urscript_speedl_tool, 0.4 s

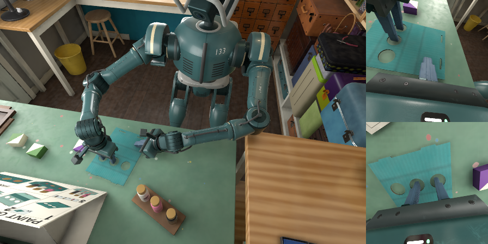R -296 713 341, 0 100 -1, -94 0 35, 36. L -184 708 403, -76 59 28, 35 2 94, 0. Base. Camera 725, 1 81 59, 100 -1 0

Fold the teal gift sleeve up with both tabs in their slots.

speedl(in_tool([0.001, 0.002, 0.002, 0.00, 0.00, 0.00]), a=5) # right
rq_move(222) # right
speedl(in_tool([0.001, 0.000, 0.001, 0.00, 0.00, 0.00]), a=5) # left
rq_move(254) # left
set_base([0.000, 0.000, 0.000])
